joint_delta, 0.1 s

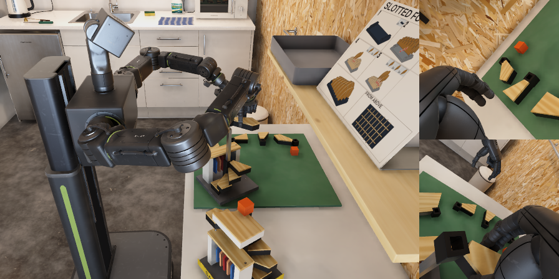R joints 111 39 -91 97 117 -64 -14, 497 -49 1033, 0 0 -100, 29 96 0, 26, tips 12 16 104, 19 53 106, 6 56 106, -8 36 47, -19 35 42. L joints 98 80 -96 116 73 -50 28, 521 318 911, 14 -4 -99, -96 25 -14, 61, tips 13 -2 105, 20 -76 105, 5 -76 105, -9 -34 55, -18 -33 50. Torso joints 596. Base. Camera 318 -1010 1561, 6 85 -53, 100 -7 1

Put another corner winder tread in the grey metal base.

R502504495513485510509485t501522495i499490497m499489496r500500500l500500500 L500500500500500500500501t500500500i500499500r500500500l500500500 B500500500
